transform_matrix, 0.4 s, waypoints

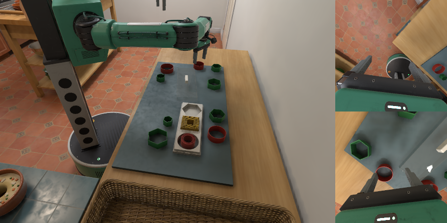R 656 -205 891, -1 -1 -100, -92 -38 2, 80. L 602 294 1080, 0 0 -100, 0 -100 0, 110. Base. Camera 42 -1161 1448, 29 69 -66, 92 -39 0
right matrix: 0.380 -0.925 -0.014 0.656 -0.925 -0.380 -0.007 -0.205 0.001 0.015 -1.000 0.891; gripper: 0.080
left matrix: 1.000 0.000 -0.002 0.602 0.000 -1.000 -0.001 0.294 -0.002 0.001 -1.000 1.080; gripper: 0.110
base: 0.000 0.000 0.000

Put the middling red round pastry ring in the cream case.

right matrix: 0.382 -0.924 -0.006 0.676 -0.924 -0.381 -0.004 -0.175 0.001 0.007 -1.000 0.881
